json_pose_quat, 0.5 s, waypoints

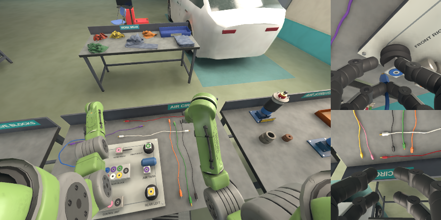R 469 -122 384, 46 -8 -88, 1 100 -8, 19, tips 18 -18 147, 18 18 147, -18 17 147, -18 -17 147. L 441 514 135, -40 33 -86, -64 -77 0, 19, tips 18 18 146, 18 -17 147, -18 -5 145, -18 7 147. Base. Camera 111 4 892, 63 2 -78, 3 -100 0
{"right": {"position": [0.469, -0.122, 0.384], "rotation": [0.239, -0.007, 0.970, -0.041], "gripper": 0.019, "thumb": [0.018, -0.018, 0.147], "index": [0.018, 0.018, 0.147], "middle": [-0.018, 0.017, 0.147], "ring": [-0.018, -0.017, 0.147]}, "left": {"position": [0.441, 0.514, 0.135], "rotation": [0.090, -0.905, 0.331, 0.252], "gripper": 0.019, "thumb": [0.018, 0.018, 0.146], "index": [0.018, -0.017, 0.147], "middle": [-0.018, -0.005, 0.145], "ring": [-0.018, 0.007, 0.147]}, "base": [0.000, 0.000, 0.000]}

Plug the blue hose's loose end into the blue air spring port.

{"right": {"position": [0.468, -0.122, 0.384], "rotation": [0.240, -0.007, 0.970, -0.040], "gripper": 0.020, "thumb": [0.018, -0.018, 0.146]}, "left": {"position": [0.422, 0.522, 0.140], "rotation": [0.036, -0.932, 0.327, 0.152], "gripper": 0.020, "index": [0.018, -0.018, 0.147], "middle": [-0.018, 0.003, 0.141], "ring": [-0.018, -0.006, 0.141]}}
